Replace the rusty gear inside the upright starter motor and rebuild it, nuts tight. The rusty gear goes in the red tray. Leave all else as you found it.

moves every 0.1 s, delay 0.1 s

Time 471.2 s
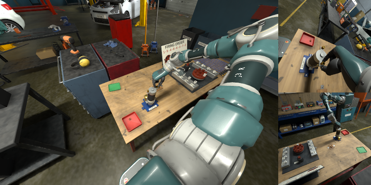C550 R533624362499600499401499489002t514535624i516557625m507545563r490542557l478541551e586525311 E462550

R501499498501559499500
R501499497501559499500
R501500497501559499500
R501500497501559499500
R500500497501559499500
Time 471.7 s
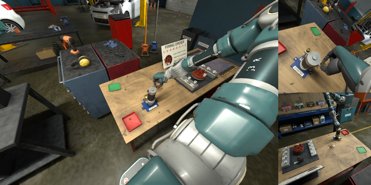C550 R533623362499600499438500578002t515534624i516557625m507545562r490542556l478542551e582510305 E462550

R500500497501559499500
R500499497500559499500e469500522
R500500497500559499500e467504525
R500500497500558499500e465507525
R499500497500558500500e476516524
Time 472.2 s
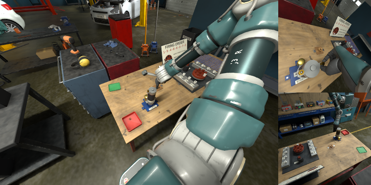C550 R535623363499600500535500594002t515534624i516557625m507545562r490542556l478542551e568507314 E462550

R499499497500559500500e483522523
R500500497499555500500
R499500497499536499500
R499499498499515499500
R499499498
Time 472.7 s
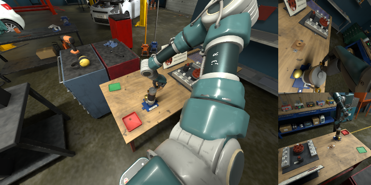C550 R536623362500600501595500530002t515534624i516557625m507545562r490542556l478542551e559515323 E462550

hold
hold
R500499498501498500500t502506498i501495498
R500499498501493500500t499500500i500499500
R500500499500475500500t500499500i500501500
